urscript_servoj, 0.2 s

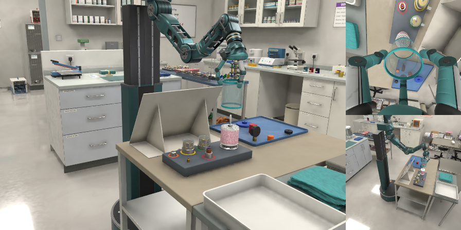R joints -1 48 81 -11 -90 -166, 650 -12 314, -1 1 -100, -96 29 1, 80, tips 0 -48 152, 42 24 152, -42 24 152. Torso joints 830. Base. Camera 1515 -916 508, -79 56 -26, 57 82 1
servoj([-0.0131, 0.8338, 1.4058, -0.1894, -1.5720, -2.8980])
rq_move(116)
set_thumb([0.000, -0.048, 0.152])
set_index([0.042, 0.024, 0.152])
set_middle([-0.042, 0.024, 0.152])
set_torso([0.830])
set_base([0.000, 0.000, 0.0000])

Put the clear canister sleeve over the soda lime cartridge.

servoj([-0.0038, 0.8036, 1.3716, -0.1911, -1.5031, -2.8879])
rq_move(142)
set_thumb([0.000, -0.040, 0.151])
set_index([0.033, 0.019, 0.151])
set_middle([-0.032, 0.018, 0.151])
set_base([0.000, 0.000, 0.0001])
